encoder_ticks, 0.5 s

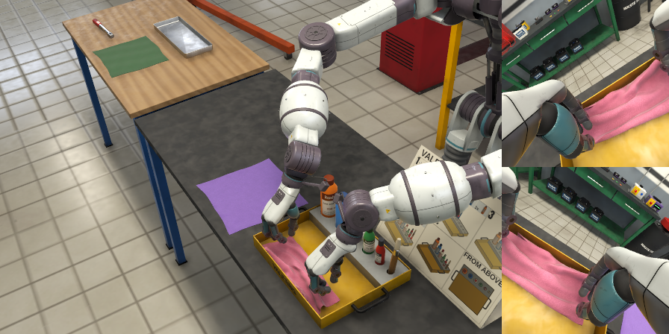R joints 89 16 -99 64 59 -60 66, 862 14 62, -14 2 -99, 99 -8 -14, 11, tips 22 39 153, 29 71 155, 6 72 155. L joints 86 35 -92 66 67 -52 35, 878 229 66, -14 1 -99, -99 8 14, 10, tips 22 -40 153, 30 -70 155, 6 -72 155. Torso joints 555. Base. Camera 1509 1013 1288, -38 -68 -63, -83 55 -9
3066,2225,917,2781,2717,1370,2795,11,22,39,153,29,71,155,6,72,155,3028,2446,1002,2802,2813,1460,2447,10,22,-40,153,30,-70,155,6,-72,155,555,0,0,2048

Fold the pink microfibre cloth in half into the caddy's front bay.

3052,2212,924,2745,2741,1371,2763,4,21,46,153,29,70,155,6,71,155,3025,2422,992,2756,2847,1458,2415,5,22,-45,153,30,-70,154,5,-71,155,555,0,0,2048
